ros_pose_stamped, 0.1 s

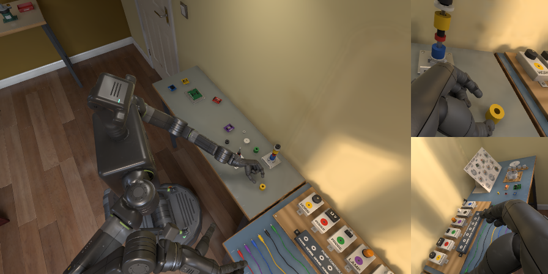R 206 -463 1321, 79 29 -54, 32 -95 -4, 96, tips 15 -12 123, 21 106 124, 4 106 125, -13 107 122, -28 104 102. L 530 -185 898, 19 -80 -57, -97 -24 0, 23, tips 15 -20 124, 15 -74 126, 7 -43 74, -10 -40 66, -21 -39 59. Base. Camera 126 -534 1962, 19 53 -83, 94 -34 -1
right_pose: {position: {x: 0.2058, y: -0.4630, z: 1.3205}, orientation: {x: -0.866, y: -0.132, z: -0.472, w: 0.095}}
right_gripper: {position: 0.0960}
right_thumb: {thumb_x: 0.0149, thumb_y: -0.0120, thumb_z: 0.1231}
right_index: {index_x: 0.0211, index_y: 0.1056, index_z: 0.1242}
right_middle: {middle_x: 0.0039, middle_y: 0.1063, middle_z: 0.1253}
right_ring: {ring_x: -0.0125, ring_y: 0.1067, ring_z: 0.1216}
right_little: {little_x: -0.0282, little_y: 0.1044, little_z: 0.1022}
left_pose: {position: {x: 0.5301, y: -0.1854, z: 0.8977}, orientation: {x: 0.698, y: -0.547, z: 0.362, w: 0.286}}
left_gripper: {position: 0.0231}
left_thumb: {thumb_x: 0.0154, thumb_y: -0.0203, thumb_z: 0.1243}
left_index: {index_x: 0.0151, index_y: -0.0739, index_z: 0.1257}
left_middle: {middle_x: 0.0066, middle_y: -0.0430, middle_z: 0.0738}
left_ring: {ring_x: -0.0096, ring_y: -0.0404, ring_z: 0.0659}
left_little: {little_x: -0.0215, little_y: -0.0388, little_z: 0.0591}
base: {forward: 0.0000, left: 0.0000, turn_left: 0.000}

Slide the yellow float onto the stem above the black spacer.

right_pose: {position: {x: 0.2059, y: -0.4631, z: 1.3205}, orientation: {x: -0.867, y: -0.131, z: -0.472, w: 0.095}}
left_pose: {position: {x: 0.5339, y: -0.1958, z: 0.8895}, orientation: {x: 0.699, y: -0.547, z: 0.362, w: 0.285}}
left_thumb: {thumb_x: 0.0155, thumb_y: -0.0201, thumb_z: 0.1243}
left_index: {index_x: 0.0151, index_y: -0.0739, index_z: 0.1256}
left_middle: {middle_x: 0.0066, middle_y: -0.0430, middle_z: 0.0730}
left_ring: {ring_x: -0.0097, ring_y: -0.0402, ring_z: 0.0655}
left_little: {little_x: -0.0213, little_y: -0.0388, little_z: 0.0591}
base: {forward: 0.0001, left: -0.0001, turn_left: 0.000}
